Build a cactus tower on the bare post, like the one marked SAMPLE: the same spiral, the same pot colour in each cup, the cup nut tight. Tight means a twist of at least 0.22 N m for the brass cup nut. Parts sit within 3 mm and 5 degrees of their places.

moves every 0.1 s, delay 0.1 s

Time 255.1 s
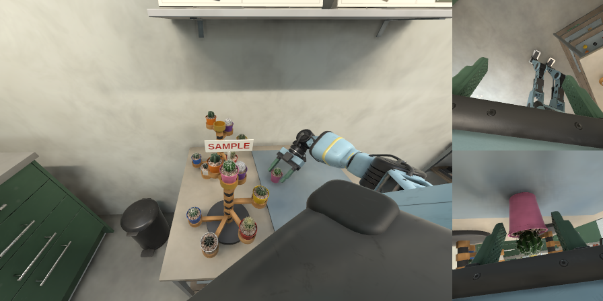C540 R557635361440571462554500416068e607576309 L381544224500600499568500574110e393495149 E468540

hold
R500500500
hold
hold
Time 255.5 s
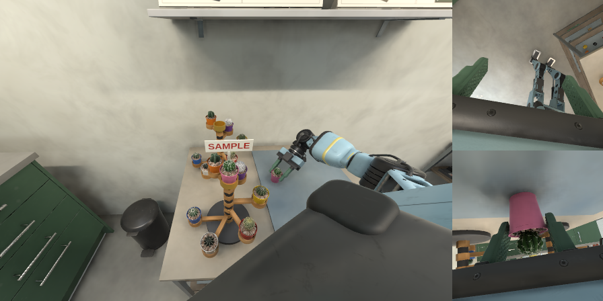C540 R556635361440570462554500416051e607576309 L381544224500600499568500574110e393495149 E468540

hold
R499486500
R496471501500501500500
R487457505501505500500
R476451507500508500500
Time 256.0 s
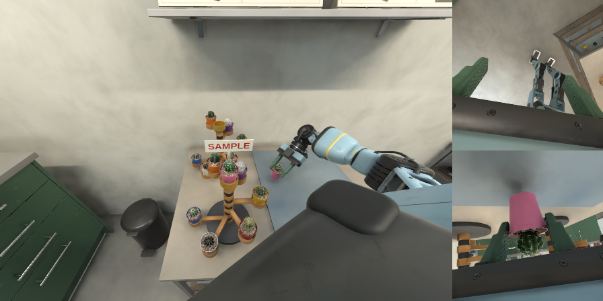C540 R555627361440571463552500415051e608574309 L381544224500600499568500574110e393495148 E468540

R470448509500510500500
R467448510500511500500
R466448510500511501500
R467448510500511501500
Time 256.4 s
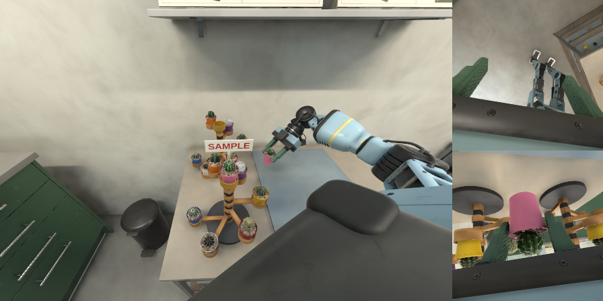C540 R540602365435571474537500407051e610566311 L381544224500600499568500574110e393495149 E468540

R466449510500511500500
R464451511500512500500
R459455512500514501500
R455460514500515501500
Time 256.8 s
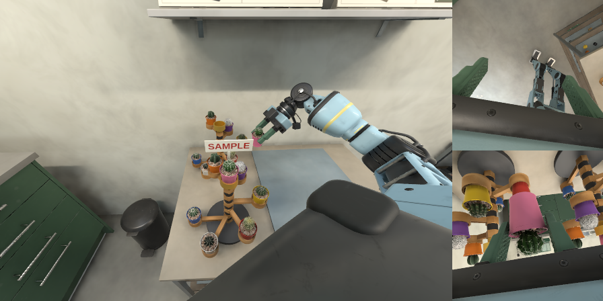C540 R524582370431571487519500402051e604564316 L381544224500600499568500574110e393495149 E468540

R450467515500517500500
R446474517500518500500
R445481517500519501500
R448486516500518501500
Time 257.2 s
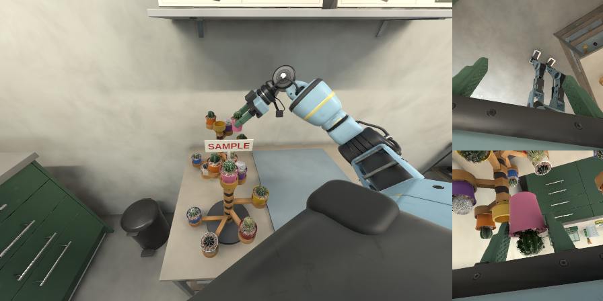C540 R505571376430571502497500400051e593563323 L381544224500600499568500574110e393495149 E468540

R457491513500515500500
R469494510500511500500
R484498506500506500500
hold
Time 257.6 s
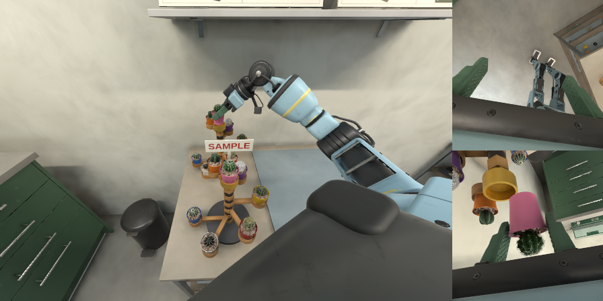C540 R488567382431571516477500403051e579562328 L381544224500600499568500574110e393495149 E468540

hold
hold
R500500499
hold
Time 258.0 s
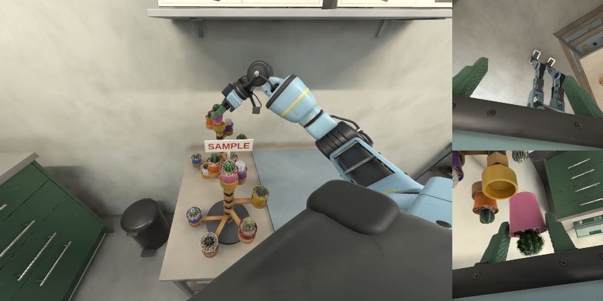C540 R488567382431571516477500403051e579562328 L381544224500600499568500574110e393495149 E468540

R501501504
R503502513
R503503517
R503504516
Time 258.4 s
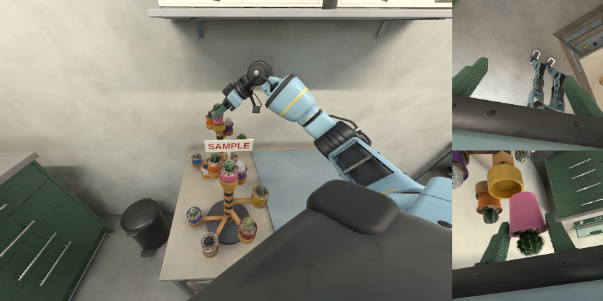C540 R489568386432571516477500403051e577562329 L381544224500600499568500574110e393495149 E468540

R502505511
R501506506
R500507502
R500507501
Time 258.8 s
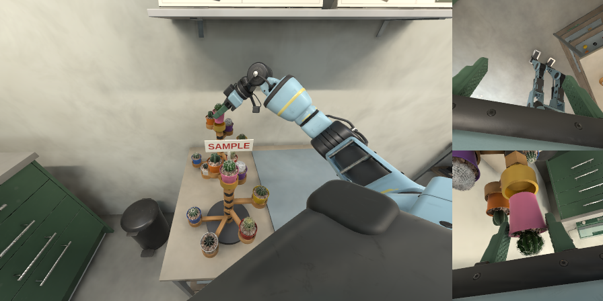C540 R489571389431571516477500403051e576562329 L381544224500600499568500574110e393495149 E468540

R500507500
R501507500
R500508500
R500509500
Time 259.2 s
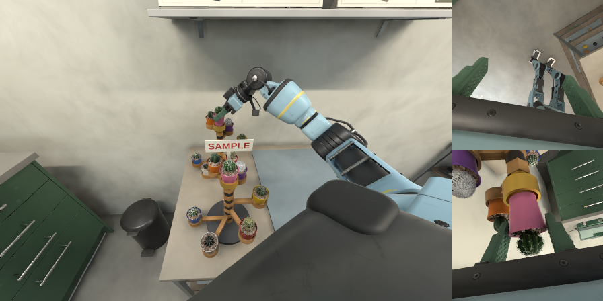C540 R490573389432571516477500403051e576563329 L381544224500600499568500574110e393495149 E468540

R500510500
R500508500
R500505500
R500502500
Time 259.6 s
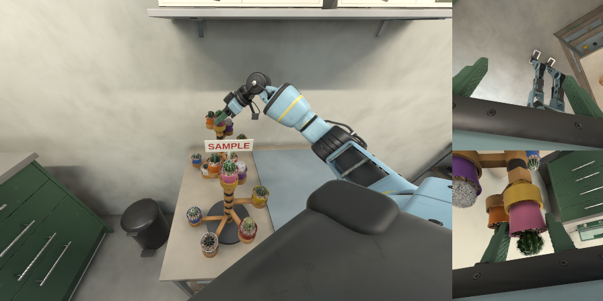C540 R489577389432571516477500403051e577565328 L381544224500600499568500574110e393495149 E468540

hold
hold
R500501500500500500513
hold
hold
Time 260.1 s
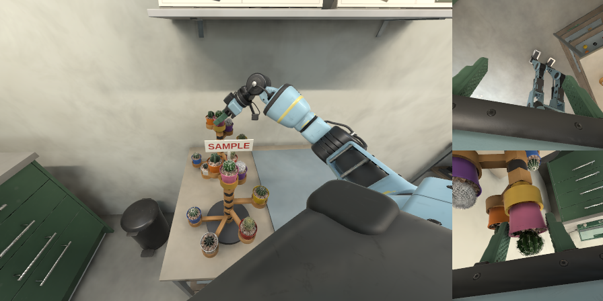C540 R490577389431571516477500403059e577565328 L381544224500600499568500574110e393495149 E468540

hold
R503493499
R510481497
R518471495
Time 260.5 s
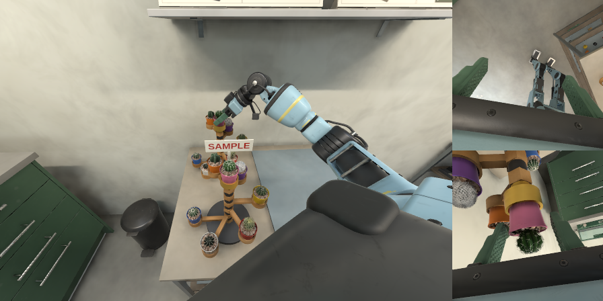C540 R491576389431571516477500403064e577565328 L381544224500600499568500574110e393495149 E468540

R523468492
R529471484
R536480472
R542489464
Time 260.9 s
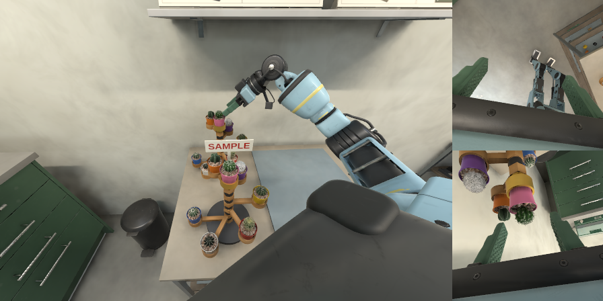C540 R501563384431571517477500403064e585560327 L381544224500600499568500574110e393495148 E468540

R544494460
R539497463
R529498471
R518498481
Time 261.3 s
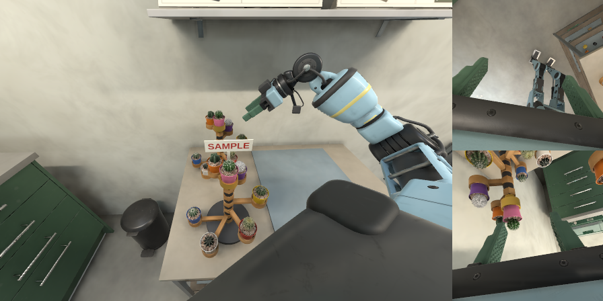C540 R519560367431571517476501403064e610555313 L381544224500600500568500574110e392495149 E468540

hold
hold
R500501501
hold
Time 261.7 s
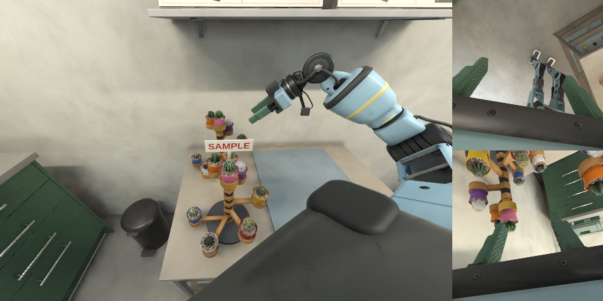C540 R521560365431571516477500403064e613553311 L381544224500600499568500574110e393495148 E468540

hold
hold
R500500500
hold
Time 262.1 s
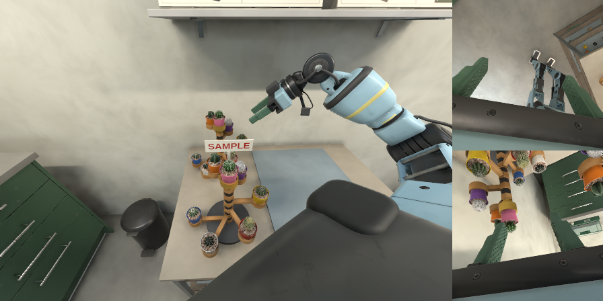C540 R522560365431571516477500403064e613553311 L381544224500600499568500574110e393495149 E468540

hold
hold
hold
hold
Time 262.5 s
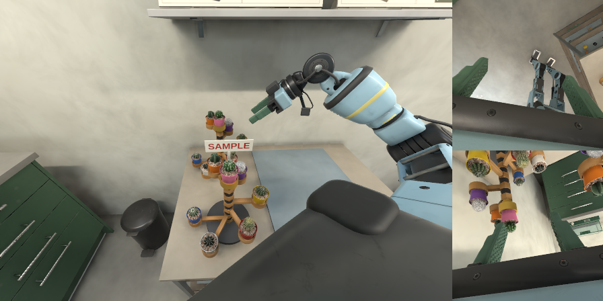C540 R522560365431571516477500403064e613553311 L381544224500600499568500574110e393495149 E468540

done
